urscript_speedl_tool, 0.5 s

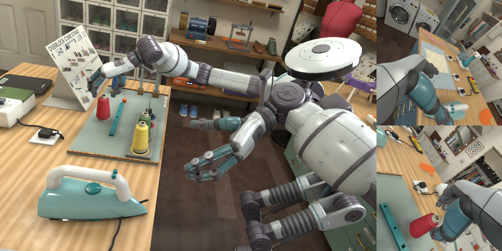R -253 509 1009, -33 94 11, -82 -22 -53, 60, tips 21 18 153, 34 98 155, 9 99 155. L 79 360 518, -89 43 13, 3 -22 97, 119, tips 21 14 152, 30 -130 154, 6 -130 154. Base. Camera 1523, 9 51 85, 98 -18 0

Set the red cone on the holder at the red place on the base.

speedl(in_tool([0.016, -0.012, 0.056, 0.00, 0.00, 0.00]), a=5) # right
rq_move(191) # right
set_thumb([0.000, 0.035, 0.000]) # right
set_index([0.000, -0.027, 0.000]) # right
set_middle([0.000, -0.030, 0.000]) # right
speedl(in_tool([0.000, 0.000, 0.000, 0.00, 0.00, 0.00]), a=5) # left
rq_move(0) # left
set_thumb([0.000, 0.000, 0.000]) # left
set_index([0.000, 0.000, 0.000]) # left
set_middle([0.000, 0.000, 0.000]) # left
set_base([0.000, 0.000, 0.000])
